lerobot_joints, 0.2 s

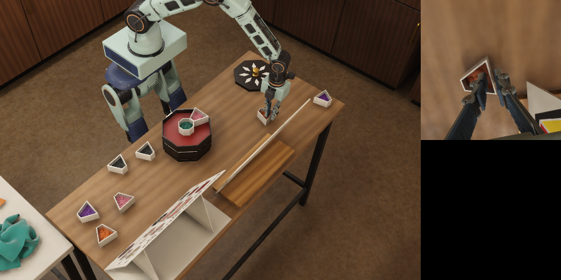R joints -16 50 4 91 -5 40 -73, 544 179 46, -1 0 -100, 100 10 -1, 16. Torso joints 413. Base. Camera 1196 -950 1479, -41 47 -78, 75 66 1
{"j1.pos": -16.1, "j2.pos": 49.9, "j3.pos": 4.4, "j4.pos": 90.5, "j5.pos": -5.0, "j6.pos": 40.3, "j7.pos": -72.8, "grip.pos": 12, "t1.pos": 413.1, "forward.pos": 0.0, "left.pos": 0.0, "turn_left.pos": 0.0}

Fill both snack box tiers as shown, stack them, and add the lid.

{"j1.pos": -16.1, "j2.pos": 49.9, "j3.pos": 4.4, "j4.pos": 90.7, "j5.pos": -5.1, "j6.pos": 40.0, "j7.pos": -72.7, "grip.pos": 1, "t1.pos": 413.1, "forward.pos": 0.0, "left.pos": 0.0, "turn_left.pos": 0.0}
